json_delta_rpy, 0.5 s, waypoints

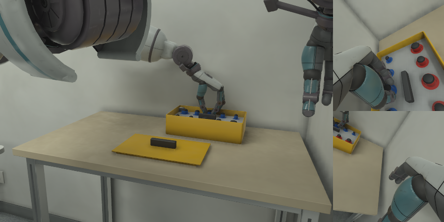R 444 -464 237, 0 0 -100, 100 0 0, 119, tips 21 -14 152, 30 130 154, 6 130 155. L 805 -54 81, 3 0 -100, -51 86 -1, 14, tips 22 -39 153, 30 -72 154, 6 -74 155. Base. Camera -178 -529 351, 79 56 -25, 58 -81 2

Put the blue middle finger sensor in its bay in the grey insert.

{"right": {"position": {"x": -0.1, "y": 0.2, "z": 0.1}, "rotation": {"roll": 0.1, "pitch": 0.0, "yaw": 0.0}}, "left": {"position": {"x": -0.2, "y": -0.2, "z": -3.3}, "grip": 0.00, "thumb": {"thumb_x": 0.3, "thumb_y": -10.8, "thumb_z": -3.1}, "index": {"index_x": -0.3, "index_y": 5.0, "index_z": -2.0}, "middle": {"middle_x": 0.3, "middle_y": 4.6, "middle_z": -2.1}}, "base": {"forward": -0.1, "left": 0.0, "turn_left": 0.0}}
